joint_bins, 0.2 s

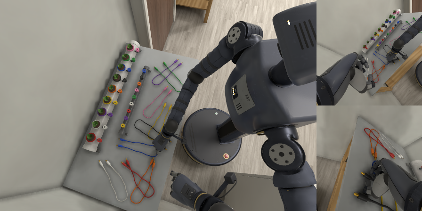R joints 24 5 -62 78 13 -51 18, 452 106 -4, 0 0 -100, 72 70 0, 11, tips 18 29 106, 17 65 108, 6 43 74, -10 40 66, -22 40 59. L joints 55 93 -39 134 100 -63 4, 381 282 401, 0 0 -100, -77 64 0, 11, tips 17 -29 106, 17 -66 108, 6 -43 74, -10 -40 66, -22 -39 60. Torso joints 782. Base. Camera 429 223 1106, 2 -33 -94, -99 11 -5

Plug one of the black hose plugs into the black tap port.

128 128 128 127 128 128 128 30 128 128 128 128 128 128 128 128 128 128 128 128 128 128 128 128 128 128 128 128 128 128 30 128 128 128 128 128 128 128 128 128 128 128 128 128 128 128 128 128 128 128
